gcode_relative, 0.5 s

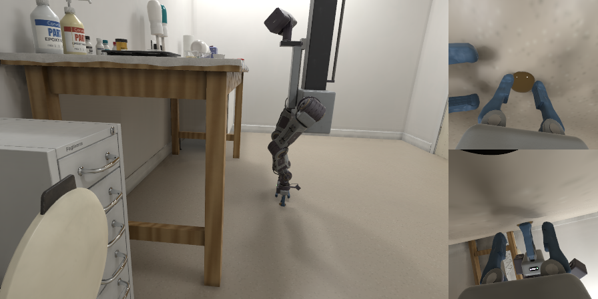R 92 -77 27, 7 83 -55, -100 9 0, 60. L 97 -4 15, 0 0 -100, 8 100 0, 31. Base. Camera 342 1509 765, 8 -96 -28, -100 -9 3

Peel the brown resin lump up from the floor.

T2 G91 G1 X0.2 Y-0.3 Z1.4 A0.1 B0.1 C0.0 S55.5
